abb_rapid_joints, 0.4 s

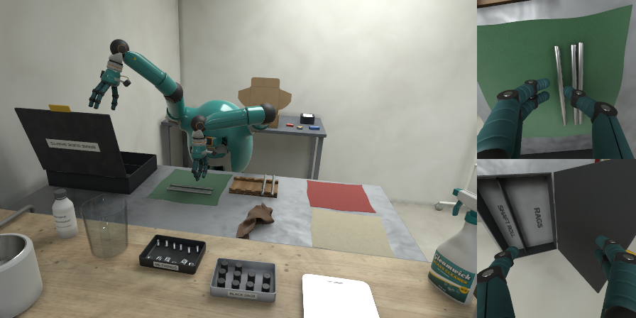R joints 151 11 83 57 77 107 136, 590 -344 360, 25 -25 -93, 97 1 26, 120, tips 0 -69 145, 12 68 147, -12 68 146. L joints 135 47 -93 89 -69 82 58, 527 34 63, 1 0 -100, 99 -16 1, 21, tips 0 19 146, 12 -18 147, -12 -18 147. Torso joints 370. Base. Camera 1723 395 621, -92 -15 -36, -17 99 3
T_ROB_R: MoveAbsJ [151.1,10.9,82.5,57.5,76.7,107.1,136.3], vmax, fine, tool0;
T_ROB_R: g_MoveTo 120.1;
T_ROB_R: Set_thumb [0.0,-69.1,145.3];
T_ROB_R: Set_index [11.5,68.1,146.8];
T_ROB_R: Set_middle [-11.5,68.2,146.3];
T_ROB_L: MoveAbsJ [134.6,46.6,-93.1,88.7,-69.1,81.6,58.4], vmax, fine, tool0;
T_ROB_L: g_MoveTo 20.7;
T_ROB_L: Set_thumb [0.0,19.4,145.7];
T_ROB_L: Set_index [11.5,-18.5,147.0];
T_ROB_L: Set_middle [-11.5,-18.4,147.0];
Set_torso [370.0];
Set_base [0.0,0.0,0.0];

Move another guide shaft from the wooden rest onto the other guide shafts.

T_ROB_R: MoveAbsJ [150.9,10.7,82.5,57.7,76.7,107.0,136.2], vmax, fine, tool0;
T_ROB_R: Set_thumb [0.0,-69.5,145.8];
T_ROB_R: Set_index [11.5,68.0,146.9];
T_ROB_R: Set_middle [-11.5,68.0,146.3];
T_ROB_L: MoveAbsJ [134.2,56.9,-92.2,96.9,-69.3,83.1,40.4], vmax, fine, tool0;
T_ROB_L: g_MoveTo 20.6;
T_ROB_L: Set_thumb [0.0,19.5,146.0];
T_ROB_L: Set_index [11.5,-18.6,146.9];
T_ROB_L: Set_middle [-11.5,-18.5,146.9];
Set_torso [371.0];
Set_base [0.0,-0.1,0.0];
